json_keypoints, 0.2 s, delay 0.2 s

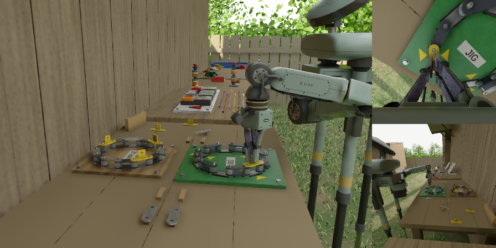R 503 361 68, 0 0 -100, 50 -87 0, 3. Base. Camera 705 1310 412, 0 -97 -25, -100 0 0
{"arm": {"points": [502.9, 360.4, 188.4, 497.3, 370.7, 68.4, 508.8, 350.8, 68.4]}, "base": [0.0, 0.0, 0.000]}

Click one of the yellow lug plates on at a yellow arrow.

{"arm": {"points": [503.1, 360.4, 175.8, 498.1, 369.5, 55.9, 508.0, 352.1, 55.8]}, "base": [-0.1, 0.2, 0.000]}
